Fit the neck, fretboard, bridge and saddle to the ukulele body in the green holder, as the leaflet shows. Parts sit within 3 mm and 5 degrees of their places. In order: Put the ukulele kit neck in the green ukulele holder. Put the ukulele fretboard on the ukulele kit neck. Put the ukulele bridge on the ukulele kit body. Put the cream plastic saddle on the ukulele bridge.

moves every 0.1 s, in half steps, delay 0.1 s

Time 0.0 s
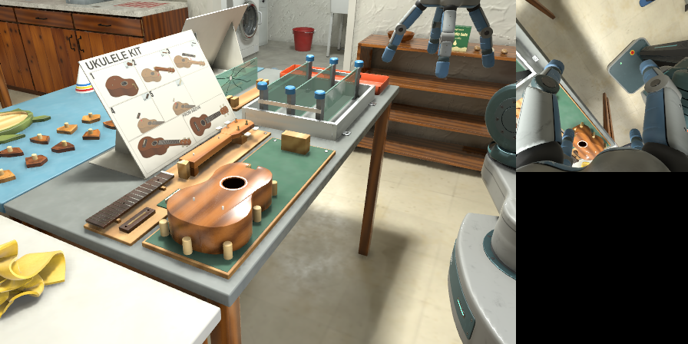C528 R588553462500600500473500404160t500407658i593500658m500593658r407500658e620501399

hold
B505500506
B518500521
B533501539
R491502501 B543502553
B546502555
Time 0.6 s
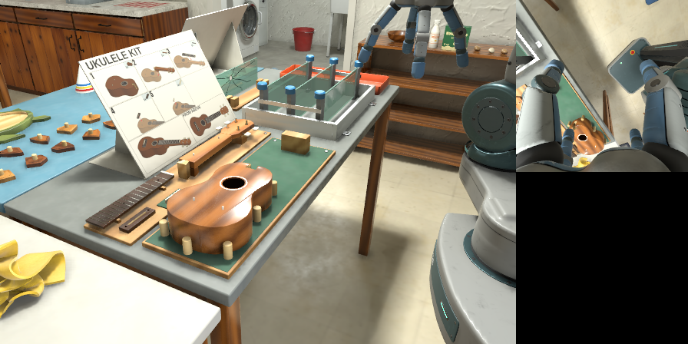C528 R571553461500600500481500402160t500407658i593500658m500593658r407500658e612501401

B541502548
B529501533
B513500514
hold
R506498500
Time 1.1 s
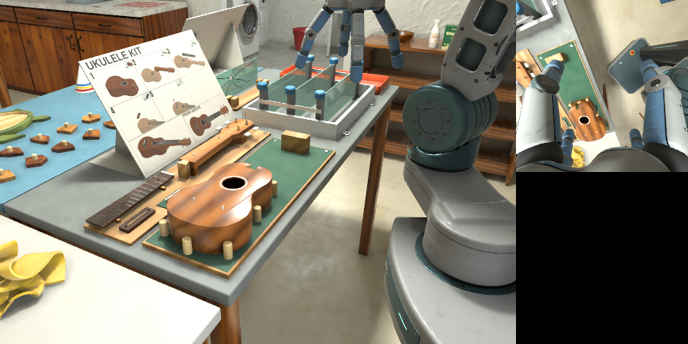C528 R544553458500600500494500400160t500407658i593500658m500593658r407500658e589501403

hold
hold
hold
R483506507500510500500t500506500i494500500m500494500r506500500
R459514514500524500500t500512500i488500500m500488500r512500500
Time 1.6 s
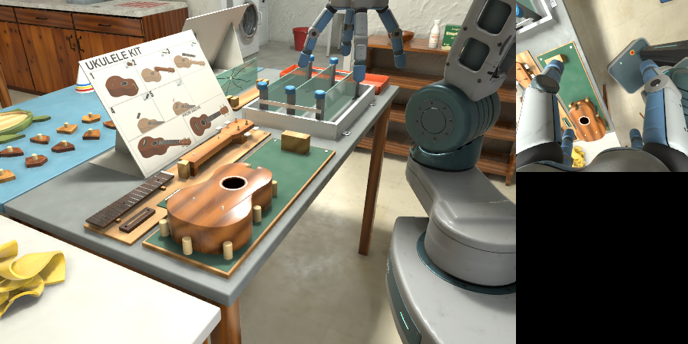C528 R545553458500600500493500400160t500407658i593500658m500593658r407500658e590501403

R433522522500544500500t500511500i489500500m500489500r511500500
R416528529500560500500t500511499i489500499m500489499r511500499
R409532530500570500500t500511500i489500500m500489500r511500500
R412532529500574500500t500511500i489500500m500489500r511500500
R419528527502574501500t500512500i488500500m500488500r512500500
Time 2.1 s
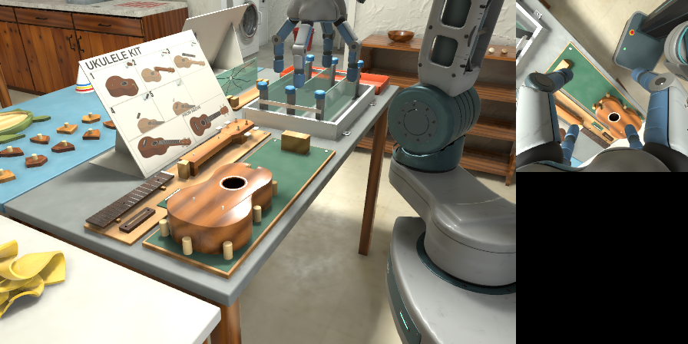C528 R525560464501600499447500415130t500426658i575500658m500575658r425500658e576499411

R421526526502574501500t500511500i489500500m500489500r511500500
R423526527501576503500t500512500i489500500m500489500r511500500
R426526526501576503500t500505500i489500500m500489500r511500500
R428526524502576501500t500505500i496500500m500496500r504500500
R428526524502574501500t500503500i495500500m500495500r505500500
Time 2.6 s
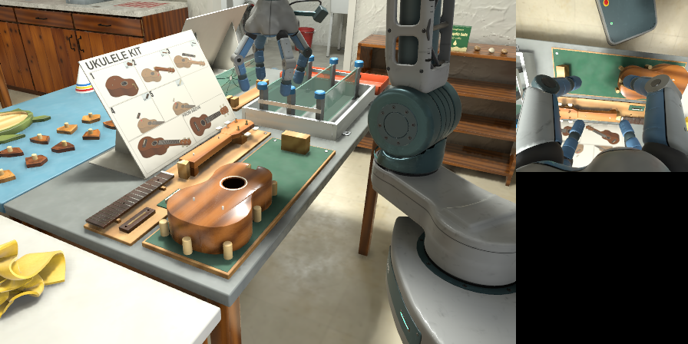C528 R505567471500600499405500469099t500441658i559500658m500559658r441500658e557499419

R428526524502574501500t500504499i495500499m500495499r505500499
R431528523502576501500t500512498i482500497m500482497r518500497
R431532523502576501500t500504499i494500499m500494499r506500499
R431536523501576503500t500497501i503500501m500503501r497500501
R430542525501576503500
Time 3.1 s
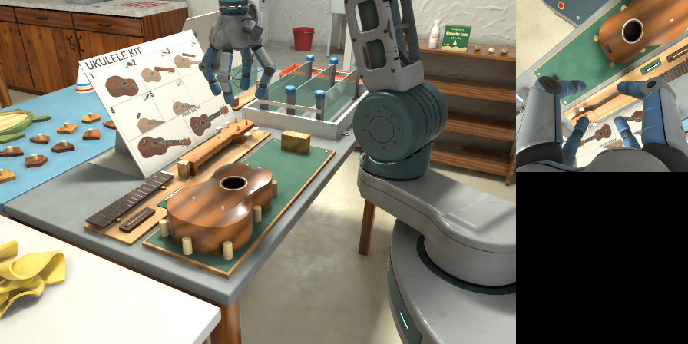C528 R486574477501600500407501537079t500450656i548500656m500548656r452500656e538503426

R428546524502574501500i506500501m500506501r494500501
R428558524502574501500
R433568522502574501500
R447580518501568503500
R464586513501558503500
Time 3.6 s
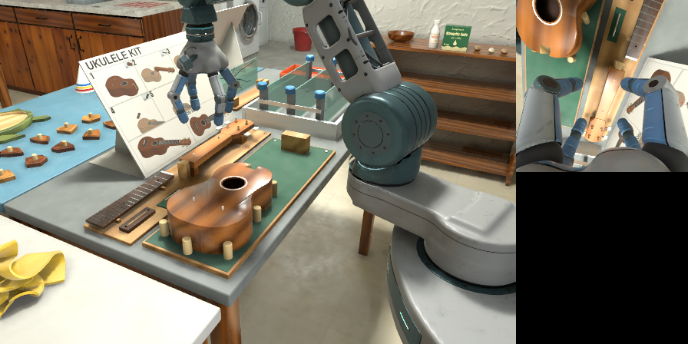C528 R468589483501600500452501588092t500444658i555500658m500555658r445500658e521512433

R483570507501536503500
R496548501
R502522501502502501500
R502506501500500500500
hold
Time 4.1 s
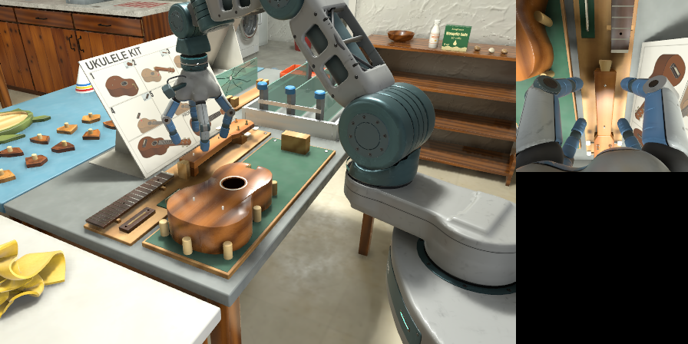C528 R465603485500600500472500596092t500444658i555500658m500555658r445500658e515518436

R500500500
hold
R499508502t500505500i495500500m500495500r505500500
R499522510
R498538512t500505500i495500500m500495500r505500500
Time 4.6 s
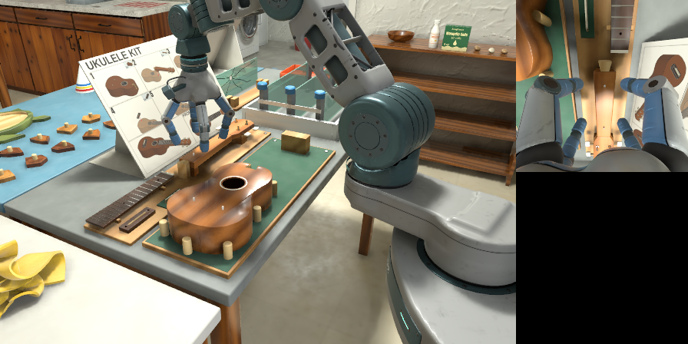C528 R465604485500600500472500596088t500447658i554500658m500553658r447500658e514518437

R499550510t500506498i490500498m500490498r510500498
R499546504t500502500i497500500m500497500r503500500
R499534502i501500500m500501500r499500500
R500518500t500498501
hold
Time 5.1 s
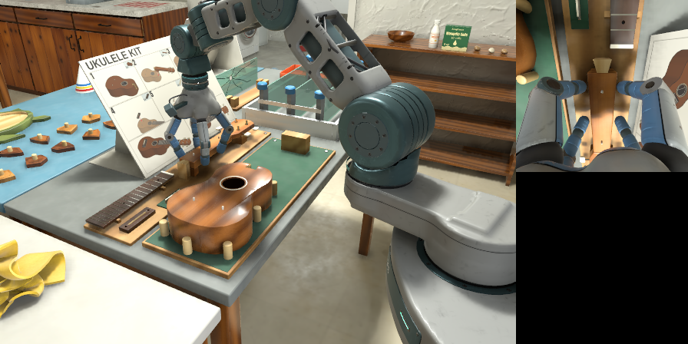C528 R464615487500600500472500596078t500451658i548500657m500548657r452500657e512522440

hold
hold
R500500500t500512500i488500500m500488500r512500500
hold
Rt500513500i488500500m500488500r512500500
Rt500500499i501500500m500488500r512500500
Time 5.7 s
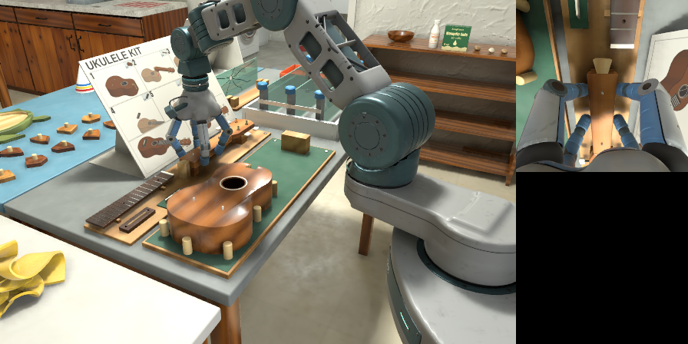C528 R464615487500600500472500596062t500459658i542500658m500541658r459500658e512523440

Rt500506498i491500498m500493498r507500498
Rt500516494i476500492m500480492r520500492
Rt500525490i463500484m500467484r532500484
Rt500525490i462500483m500464483r535500483
Rm500465483
Ri463500483r533500484
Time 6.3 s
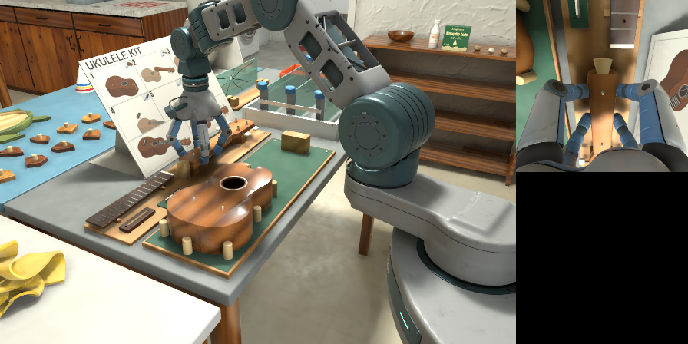C528 R464615487500600500472500596057t500462656i540500657m500538657r463500657e512523440

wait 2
R500484500e510494501
R503466499
R515446494
R525434487
R546434477
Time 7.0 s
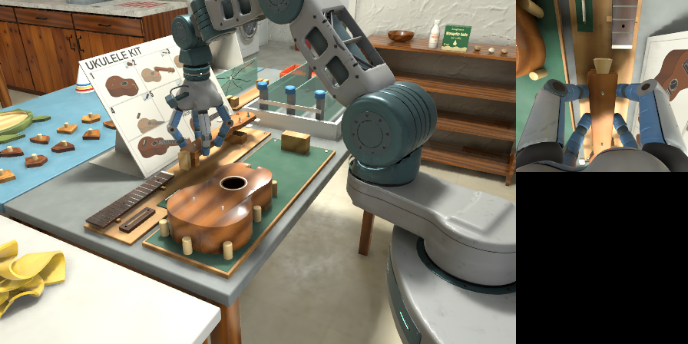C528 R466607486500600500472500596057t500462656i540500657m500538657r463500657e515520439

R567444470
R582460463500500500500
R592472459m501465483
R594484458m501465483
R593492457m502465483
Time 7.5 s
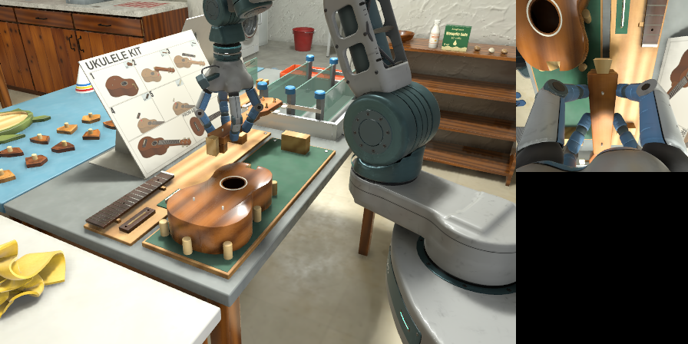C528 R486596477499600500472499596057t500462656i540500657m500538657r463500657e530506429

R585500461m502465483
R572504468m502465483
R548510476m502465483
R528514486m502465483
R512510496t500523492m502465483
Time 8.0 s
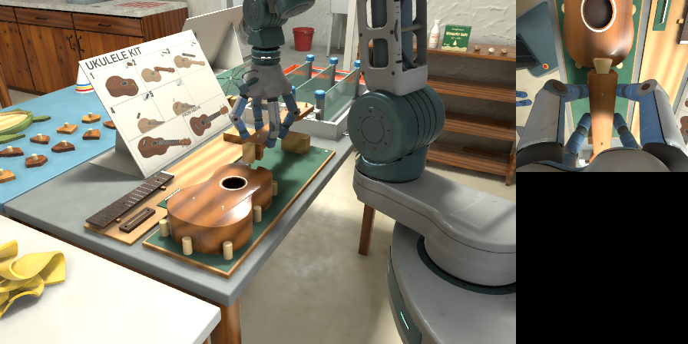C528 R503597469499600500472500596057t500462656i540500657m500538657r463500657e544500419

Rm502465483
Ri463499483m502465483r533499484
Ri463499483m502465483r533499484
Ri463499483m502465483r533499484
R499500497i463499483m502465483r533499484
R499502497502500501500i463499483m502465483r533499484
R499504497i463499483m503465483r533499484
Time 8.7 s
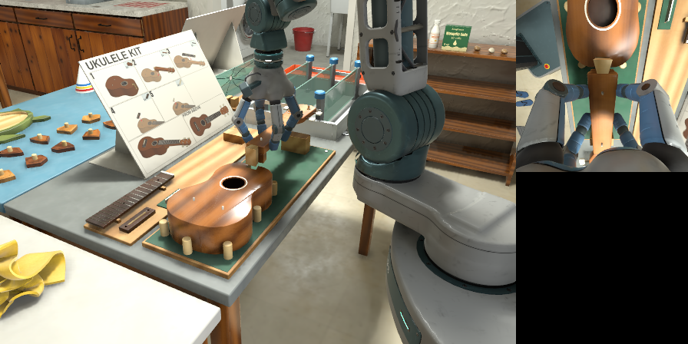C528 R504598469499600500472500596057t500462657i540500657m500538657r463500657e545500418

R501504498502500501500i463499483m503465483r533499484
R500504500i463499483m503465483r533499484
R500504500i463499483m503465483r533499484
R500506500i463499483m503465483r533499484
R500508500i463499483m503465483r533499484
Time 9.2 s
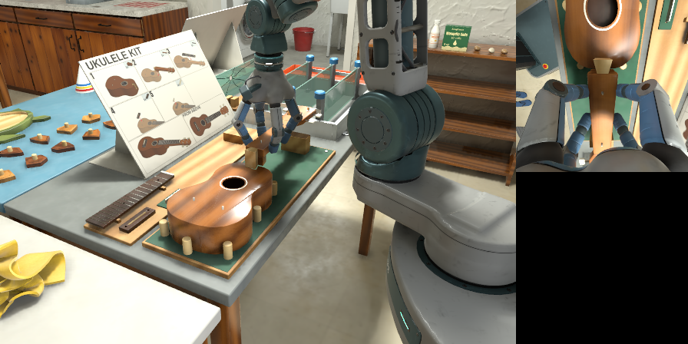C528 R504599469499600501472499596057t500462657i540500657m500538657r463500657e545500418

R500510500i463499483m503465483r533499484
R500510500i463499483m503465483r533499484
R500510500i463499483m503465483r533499484
R500508500i463499483m503465483r533499484
R500510500i463499483m503465483r533499484
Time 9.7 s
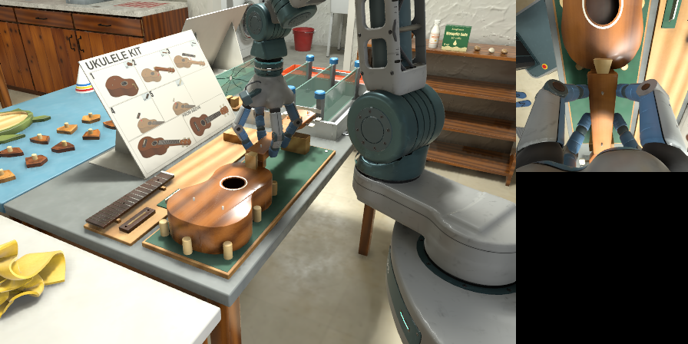C528 R504602469499600501472499596057t500462657i540500657m500538657r463500657e544500419

R500510500i463499483m503465483r533499484
R500510500t500522492i463499483m503465483r533499484
R500510500i462499482m503465483r533499484
R500510500i463499483m503465483r533499484
R500510500i463499483m504465483r533499484
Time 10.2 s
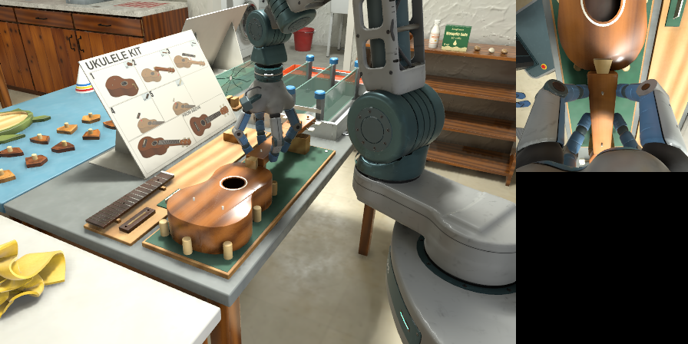C528 R504605469499600501472499596057t500462657i540500657m500538657r463500657e543500421

R500508500i463499483m504465483r533499484
R500508500i463499482m504465482r533499484
R500510500i462499482m504465482r533499484
R500510500i463499483m504465483r533499484
R500510500i463499483m504465483r533499484
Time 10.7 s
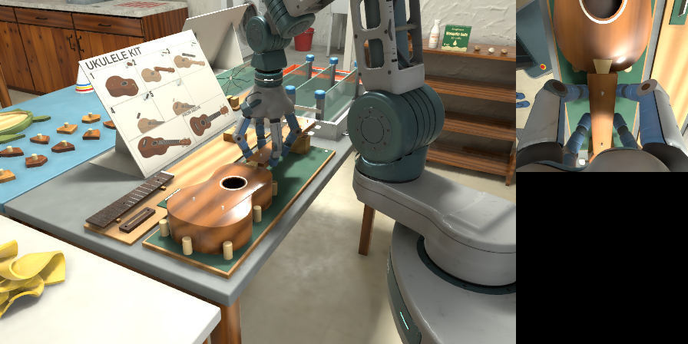C528 R504608469499600501472499596057t500462657i540500657m500538657r463500657e542501422

R500510500i463499483m504465483r533499484
R500508500i463499483m504465483r533499484
R500498500i463499483m504465483r533499484
Ri463499483m504465483r533499485
R500500500i463499483m504465483r533499485
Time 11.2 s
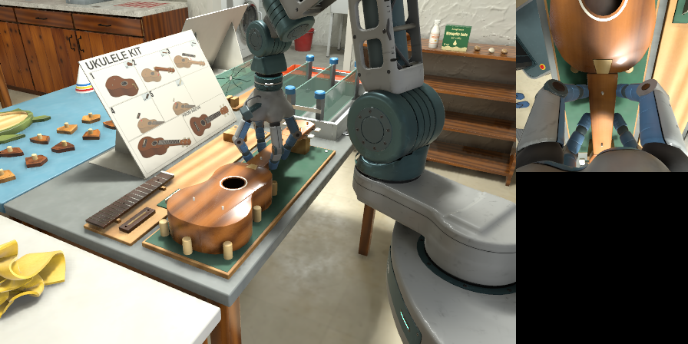C528 R504609469499600501472499596057t500462657i540500657m500538657r463500657e541501423

Ri463499483m504465483r533499485
Ri463499483m504465483r533499485
Ri463499483m504465483r532499485
Rt500519494i468499486m503470486r528499487
Rt500508498i486499496m502487496r512499496
Rt500499500i501500500m500501500r499500500
Rt500497500i503500500m500503500r497500500
Rt500496500i504500500m500504500r496500500
Rt500497500i503500500m500503500
Rt500498500i502500500r498500500
hold
Rt500498500i503500500m500504500r495500500
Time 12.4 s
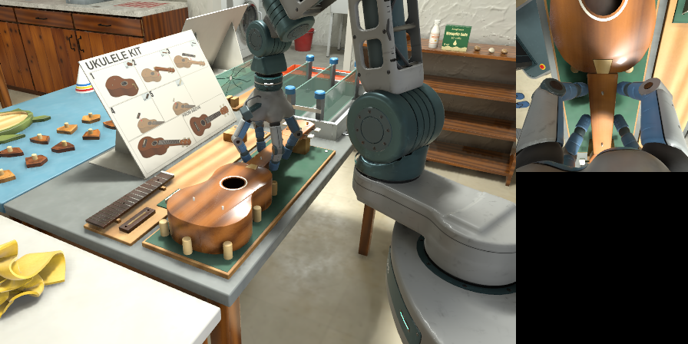C528 R504609469499600501472499596067t500456657i545500657m500543657r458500657e541501423

R500486500t500493500i506500500m500508500r491500500
R496468499
R479458493
R456460485m500503500
R429472478
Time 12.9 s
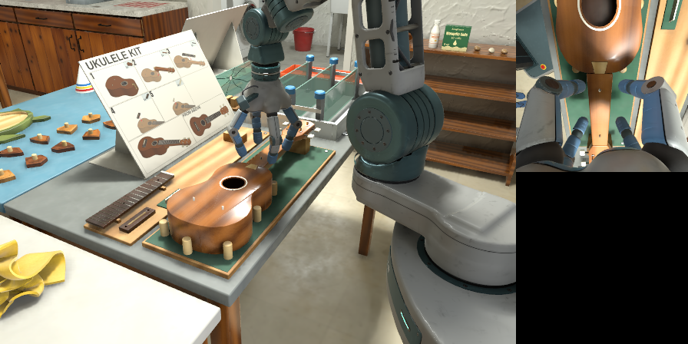C528 R501602468499600501472499596081t500450657i551500657m500550657r449500657e542500420

R408484471
R397492467
R393498466
R395502467500500500500
R395504467
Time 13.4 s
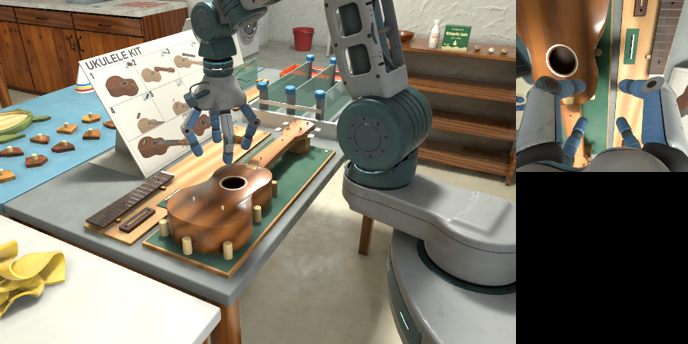C528 R477599460499600501472499596083t500449657i551500657m500551657r449500657e529503418

R395504467500500500500
R395504467
R397508467
R397512467
R403518469
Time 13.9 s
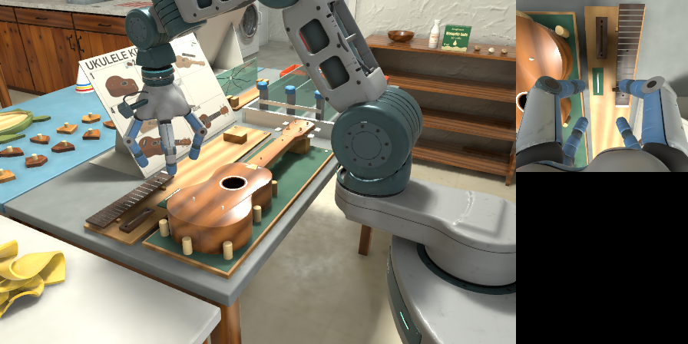C528 R449601451501600500472500596083t500449657i551500657m500551657r449500657e510511417

R412524472
R439528481
R467528491
R488518498
hold
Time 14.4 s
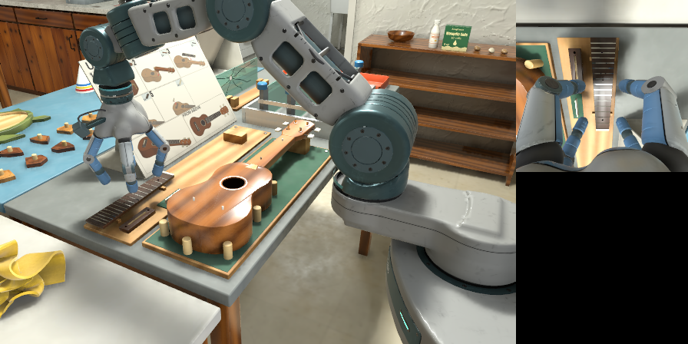C528 R433607445500600501472500596083t500449657i551500657m500551657r449500657e496522416

hold
R500500500
hold
R500504500t500501500i498500500m500498500r502500500
R502516501t500507499i488500498m500488498r512500498
R502530501t500501500i497500500m500497500r502500500
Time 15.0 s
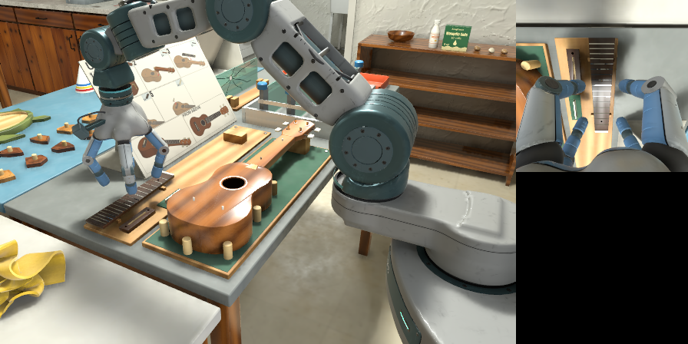C528 R432608445500600501472499596083t500450657i551500657m500551657r449500657e495522416

R501540503t500510499i485500497m500485497r515500497
R499538502t500499501i503500501m500503501r497500501
R500528500
R500516500t500496501
hold
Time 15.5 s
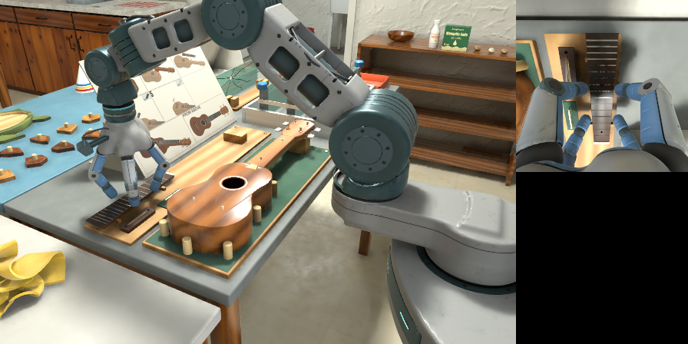C528 R433617446500600501472499596071t500454657i544500657m500544657r456500657e494525417

R500502500i501500500m500501500
Rt500503500i496500500m500496500r503500500
R500500500498502499500t500512500i488500500m500488500r512500500
Rt500512500i488500500m500488500
R502500501500500500500t500512500i488500500m500488500r512500500
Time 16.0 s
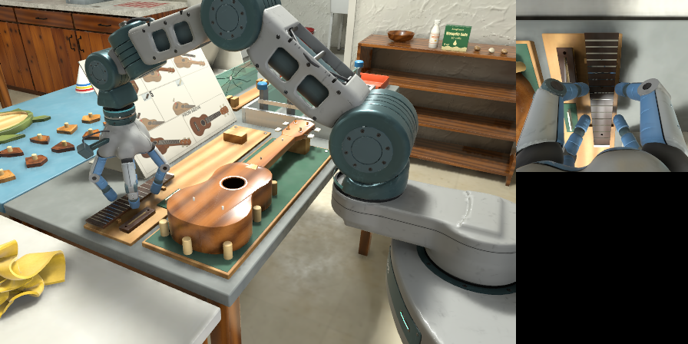C528 R433617445500600500473500596061t500460658i540500658m500541658r459500657e493525417

Rt500512500i488500500m500488500r512500500
Rt500506500i488500500m500488500r512500500
Rt500504498i495500498m500496498r504500499
Rt500513494i482500492m500484492r515500493
Rt500521490i470500484m500472485r527500485
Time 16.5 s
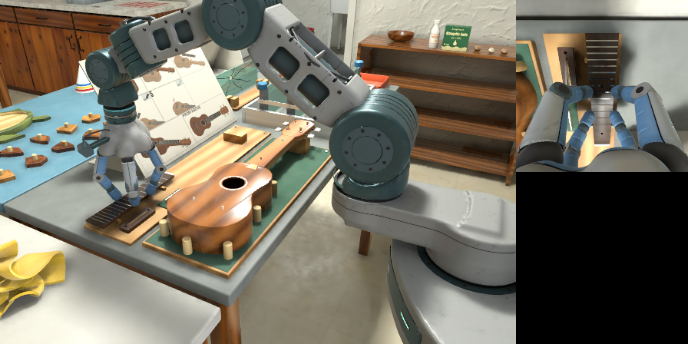C528 R433617445500600500473500596048t500466658i535500659m500533659r468500659e494525417

Rt500525489i464500481m500466482r533500482
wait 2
R502486501
R506466502
R523450508
R545446515
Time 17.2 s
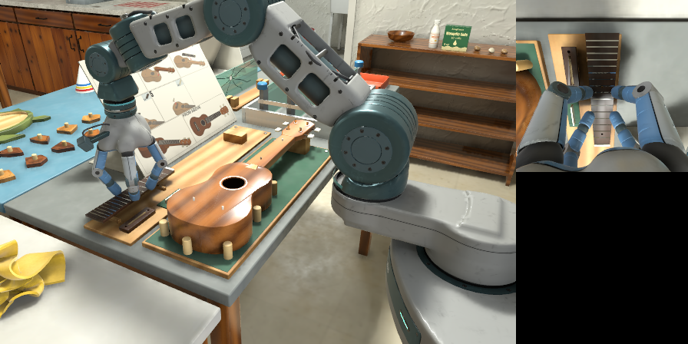C528 R434613446500600500472500596048t500466658i535500658m500533658r468500658e495523417

R572452524
R590460528
R601470532e576452511
R603478533
R605484533
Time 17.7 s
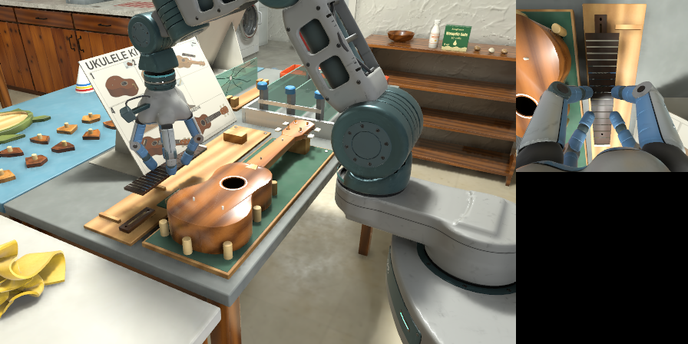C528 R455602453499600501473499596048t500466658i535500658m500533658r468500658e510511418

R603488533
R605492533
R606496536
R605498533
R603498533
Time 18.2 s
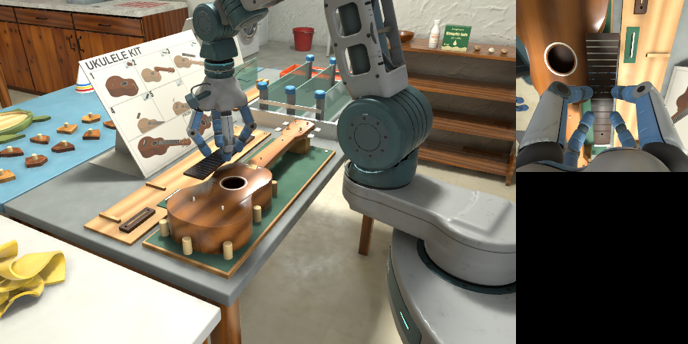C528 R483600462499600500472499596048t500466658i535500658m500533658r468500658e529503419

R595498530
R581498528
R557502519
R537504510
R518502504
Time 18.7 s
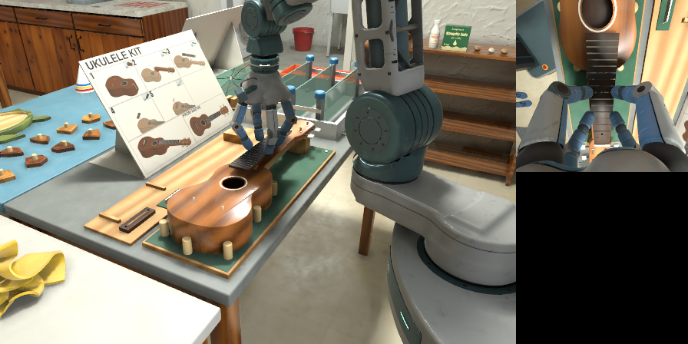C528 R503600469499600500472500596048t500466658i535500658m500533658r468500658e542500419

hold
hold
hold
hold
R500502500
R500504500
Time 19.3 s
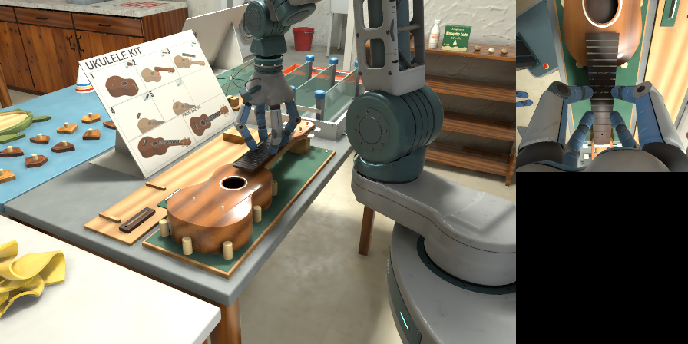C528 R505600469500600500473500596048t500466658i535500658m500533658r468500658e543500419

R500506500
R500506500
R500504500
R500506500
R500508500
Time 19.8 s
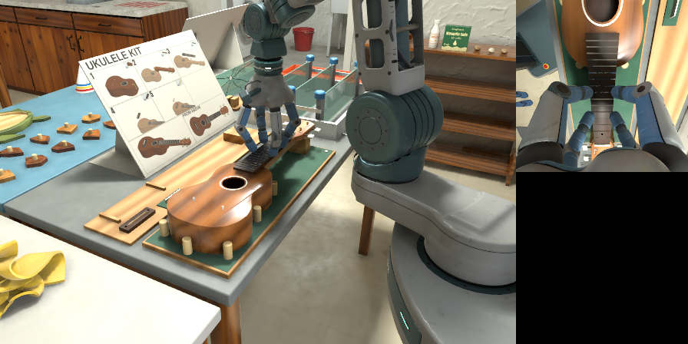C528 R505602469500600500473500596048t500466658i535500658m500533658r468500658e543500419

R500508500
R500508500
R500506500
R500500500
hold
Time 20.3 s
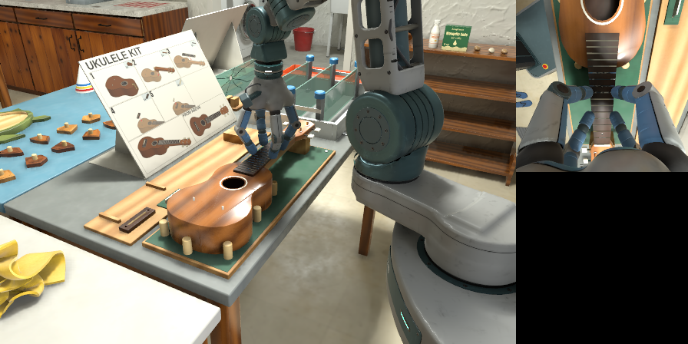C528 R505603469500600500473500596048t500466658i535500658m500533658r468500658e542500420

hold
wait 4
Rt500518492i472500487m500474488r525500488
Rt500504497i491500495m500493496r507500496
Rt500493499i506500498m500508499r492500499
Rt500491500i509500499m500511500r489500500
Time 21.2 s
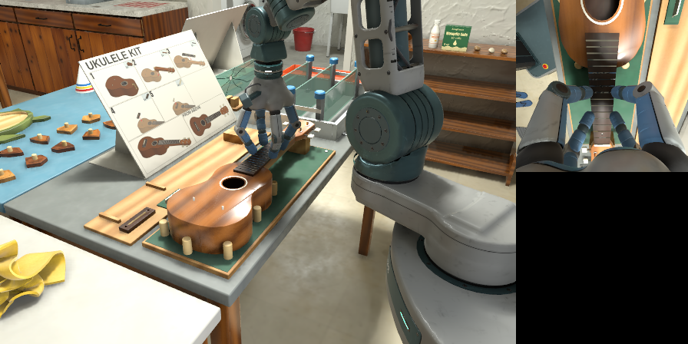C528 R505603469500600500473500596049t500465657i535500658m500533657r467500657e542500420

Rt500490501i510500500m500512501r487500501
Rt500496501i506500501m500506501r493500501
Ri502500500r498500500
R498498499t500502500i498500500m500498500r502500500
R497490497t500505499i493500499m500492498r508500499
R491480495t500502500i498500500m500498500r502500500
